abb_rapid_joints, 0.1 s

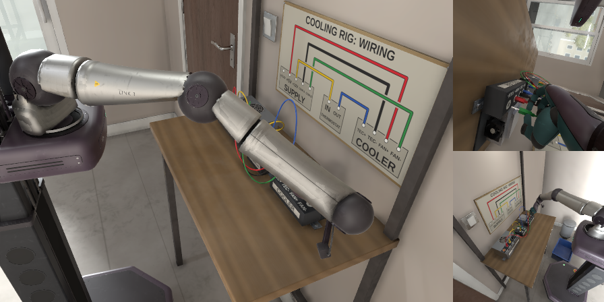R joints 27 91 -29 30 -97 -109 -23, 648 -172 90, 63 60 -50, -69 72 0, 1, tips 18 35 106, 21 56 108, 6 45 63, -10 43 56, -22 42 51. Torso joints 816. Base. Camera 269 -743 660, 20 79 -58, 97 -25 0
MoveAbsJ [27.0,90.9,-29.5,30.2,-96.7,-108.6,-22.7], vmax, fine, tool0;
g_MoveTo 0.7;
Set_thumb [17.9,34.7,106.4];
Set_index [20.5,56.1,108.3];
Set_middle [6.3,44.8,62.6];
Set_ring [-9.7,43.0,55.9];
Set_little [-21.8,42.0,50.6];
Set_torso [816.3];
Set_base [0.0,0.0,0.0];

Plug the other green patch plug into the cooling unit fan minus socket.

g_MoveTo 0.0;
Set_thumb [19.4,43.3,102.0];
Set_index [20.8,46.7,103.3];
Set_middle [6.3,44.5,63.2];
Set_ring [-9.8,43.2,55.7];
Set_little [-21.3,41.4,50.6];
Set_base [-0.1,0.0,0.0];
